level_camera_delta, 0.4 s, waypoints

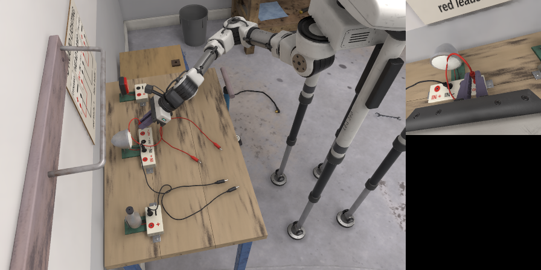R -243 913 765, -75 65 -14, -18 0 98, 10. Camera 992, -2 79 61, 100 2 0

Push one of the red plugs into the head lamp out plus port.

R500504500500500500490
